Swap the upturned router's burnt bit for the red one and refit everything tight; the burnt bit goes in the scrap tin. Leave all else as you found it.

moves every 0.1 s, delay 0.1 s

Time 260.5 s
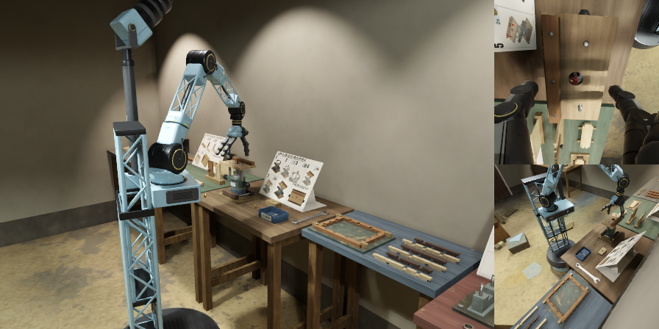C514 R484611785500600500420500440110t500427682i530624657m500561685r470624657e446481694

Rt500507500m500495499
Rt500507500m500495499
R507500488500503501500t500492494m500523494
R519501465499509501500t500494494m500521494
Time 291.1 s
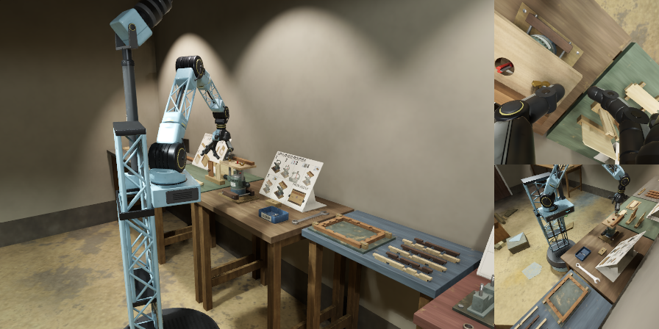C514 R460619803500600500405500532032t500471676i530624657m500527678r470625657e430487710

R526501499e510504503
R523500489e507499496
R517500480t500497501e505494490
R509500475e502490486
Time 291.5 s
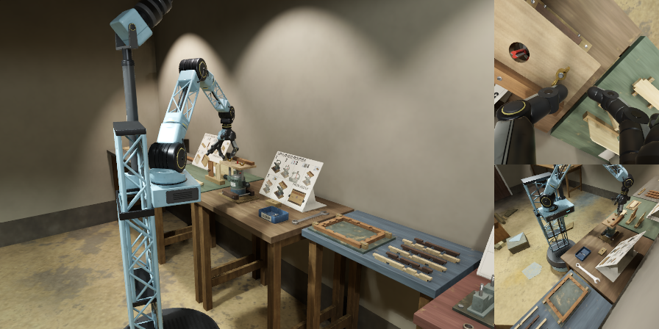C514 R468619804500600500405500532028t500475675i530624657m500527678r470625657e433489712

R499500474t500496501
R487500478t500496501
R478500486t500497501
R474499497
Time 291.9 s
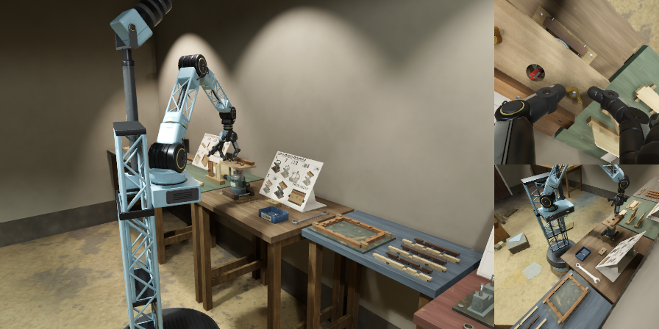C514 R469620795500600501405500532033t500470676i530624657m500527678r470625657e433485706

R475500507t500501500
R480500516t500503499
R488500522
R499500525t500504499
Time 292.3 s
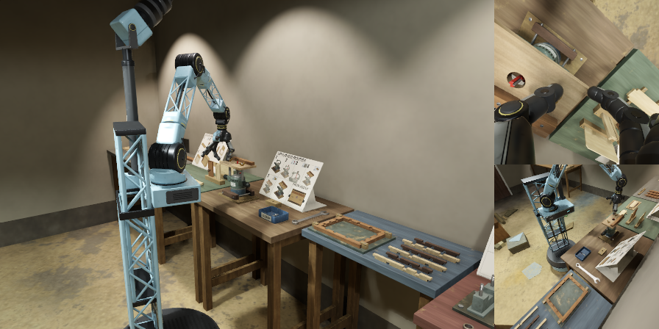C514 R460620796500600500405500532036t500468677i530624657m500527678r470625657e429484706

R509500524t500504499
R518500518t500504499
R524501508
R526500497e509503502
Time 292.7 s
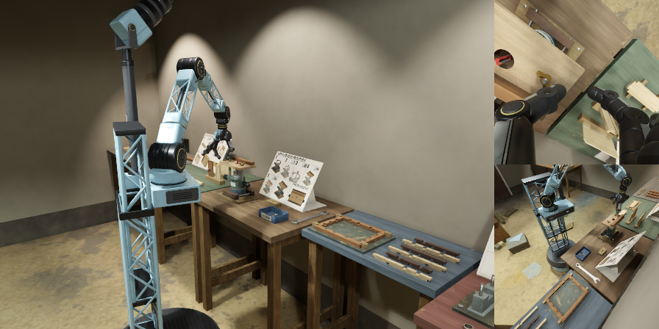C514 R462619805500600500405500532030t500473675i530624657m500527678r470625657e431489712

R523500487t500498500
R515500479t500496501
R507501474t500495501
R497500474t500494501
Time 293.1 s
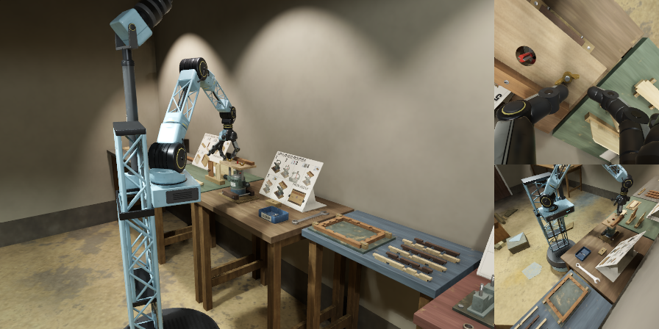C514 R470620802500600500405500532028t500475675i530624657m500527678r470625657e434488710

R486500479t500495501
R477499488t500497501
R473500498t500500501
R475500509t500502500
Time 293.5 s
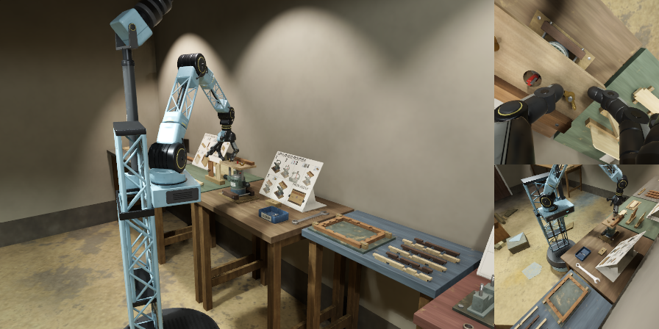C514 R466620793500600501405500532036t500467676i530624657m500527678r470625657e432484705

R481500518t500504500
R490500523t500505499
R500500525t500506499
R511500523t500505499e504513516
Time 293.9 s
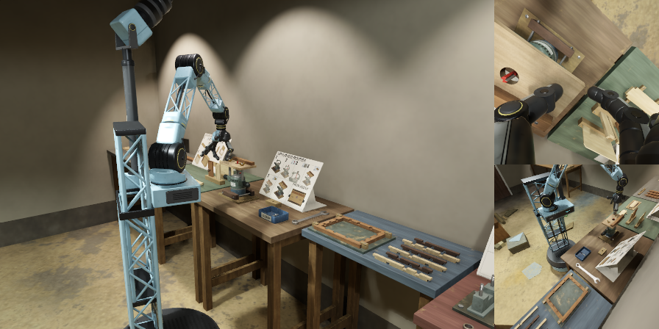C514 R459620799500600500405500532035t500468677i530624657m500527678r470625657e430485708

R520500517t500504499e507512513
R525501507e510508507
R526501496
R522500485t500497500
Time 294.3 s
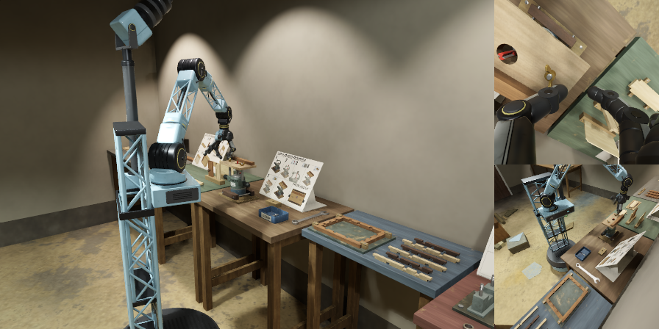C514 R464620806500600500405500532028t500475675i530624657m500527678r470625657e432490713

R515500478t500496501
R505500475t500495501
R493501477t500495501
R484500483t500495501
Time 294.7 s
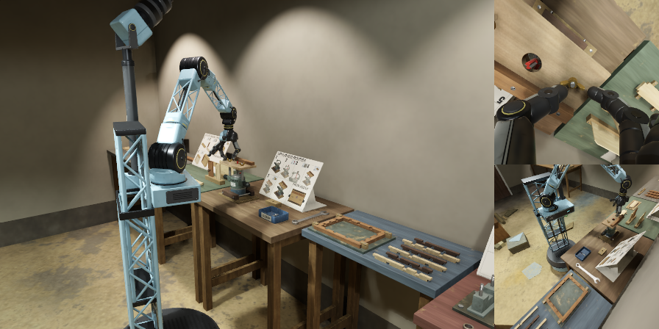C514 R471620799500600500405500532029t500474675i530624657m500527678r470625657e435487709

R480500491t500497501
R481499499
R484500503t500501500
R487500506t500503500
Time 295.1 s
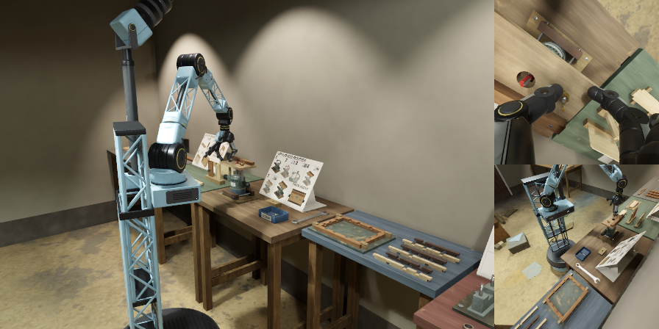C514 R464620794500600500405500532036t500467677i530624657m500527678r470625657e432484705

R490500507t500504499
R493500506t500506499
Rt500508498
R497500503t500510498
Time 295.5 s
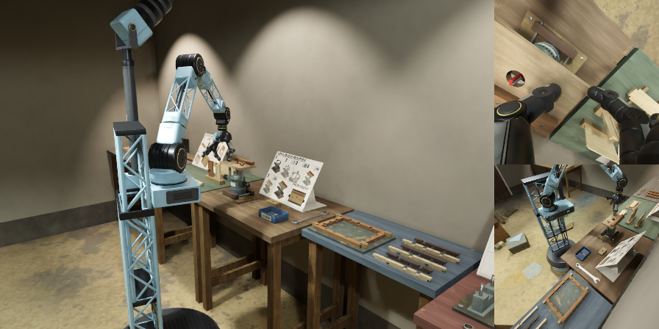C514 R461620796500600500405500532039t500464677i530624657m500527678r470625657e430484706

Rt500512497
Rt500513497
Rt500514497
Rt500515496
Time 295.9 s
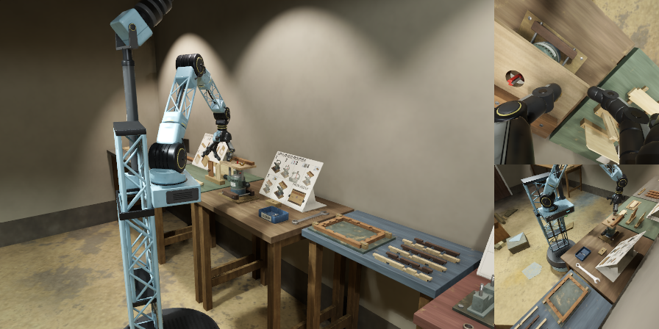C514 R461620796500600500406500533038t500465677i530624657m500527678r470625657e430484706

Rt500516496
Rt500517496
R497499502t500512496m500504500
R498498498t500508496m500508500
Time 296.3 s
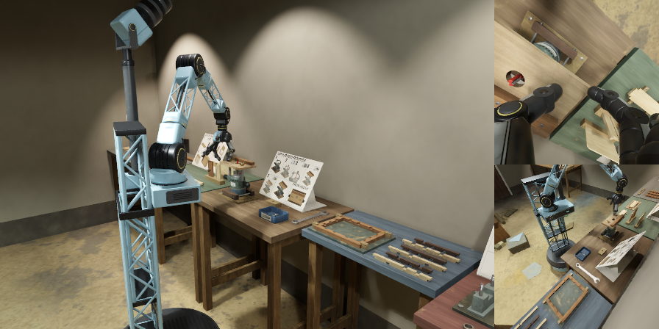C514 R461620796500600500406500533037t500467677i530624657m500527678r470625657e430484706

R499494496t500506496m500508500
R500485497t500504497e496494493
R501474500t500500498
R502462500t500494501
